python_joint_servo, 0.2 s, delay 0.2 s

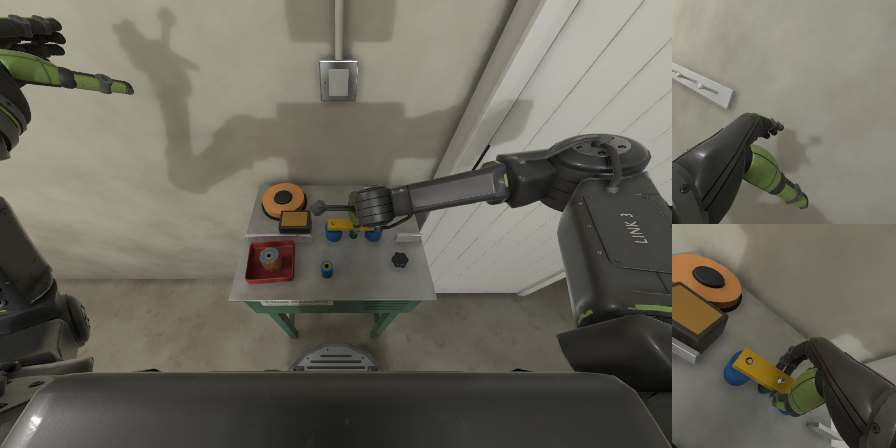R joints 89 27 -109 116 -139 77 -79, 457 -52 64, 1 -1 -100, 100 0 1, 30, tips 15 22 124, 24 67 126, 6 67 125, -10 43 56, -22 42 51. L joints 29 47 18 140 30 -81 85, 461 346 442, 88 -38 -30, -48 -77 -43, 96, tips 15 12 123, 21 -106 124, 4 -106 125, -13 -107 122, -28 -104 102. Torso joints 463. Base. Head 0 54. Camera 95 2 562, 58 0 -81, 0 -100 0
right.servo_j([1.551, 0.470, -1.907, 2.020, -2.424, 1.344, -1.382])
right.gripper.move(0.030)
right.move_thumb(0.015, 0.022, 0.124)
right.move_index(0.024, 0.067, 0.126)
right.move_middle(0.006, 0.067, 0.125)
right.move_ring(-0.010, 0.043, 0.056)
right.move_little(-0.022, 0.042, 0.051)
left.servo_j([0.508, 0.813, 0.320, 2.436, 0.518, -1.412, 1.483])
left.gripper.move(0.096)
left.move_thumb(0.015, 0.012, 0.123)
left.move_index(0.021, -0.106, 0.124)
left.move_middle(0.004, -0.106, 0.125)
left.move_ring(-0.013, -0.107, 0.122)
left.move_little(-0.028, -0.104, 0.102)
torso.move(0.463)
base.move(0.000, 0.000, 0.000)
head.move(0.000, 0.948)

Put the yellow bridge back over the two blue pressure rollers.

right.servo_j([1.612, 0.530, -1.886, 2.094, -2.370, 1.329, -1.451])
right.gripper.move(0.059)
right.move_thumb(0.015, 0.010, 0.124)
right.move_index(0.024, 0.083, 0.126)
right.move_middle(0.006, 0.083, 0.125)
right.move_ring(-0.010, 0.042, 0.060)
right.move_little(-0.022, 0.040, 0.055)
left.servo_j([0.509, 0.814, 0.320, 2.438, 0.519, -1.415, 1.484])
